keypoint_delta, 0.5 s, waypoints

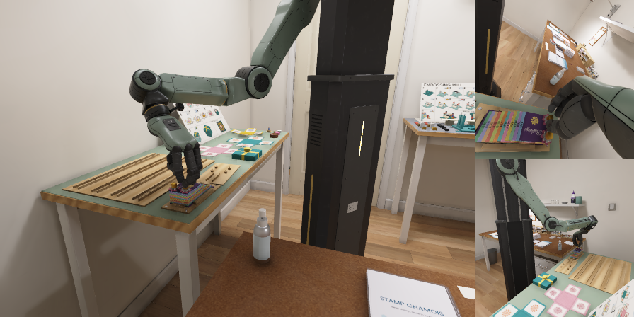R -141 259 663, 0 100 -1, 72 0 -69, 16, tips 19 39 148, 31 73 149, 8 74 150, -13 48 80. Base. Camera 342, 0 30 95, 100 1 0

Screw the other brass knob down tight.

R500508498484499480512500524t499501500i500500500m500499500r500500500 B500500500
